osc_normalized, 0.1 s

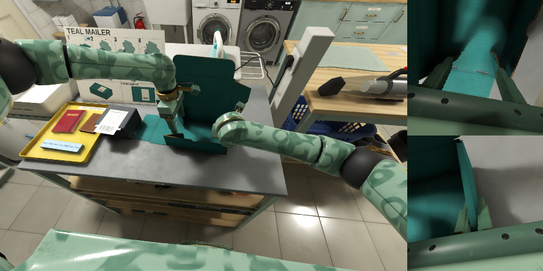R 510 -43 29, 54 -4 -84, -6 -100 0, 9. L 518 146 75, -2 -11 -99, -99 10 1, 76. Base. Head 6 53. Camera 131 6 527, 59 7 -80, 11 -99 0

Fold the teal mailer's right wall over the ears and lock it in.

[0.001, -0.004, -0.038, 0.000, 0.000, 0.000, 0.85, 0.000, 0.000, 0.000, 0.000, 0.000, 0.000, -0.38, 0.000, 0.000, 0.000, 0.000, 0.000]
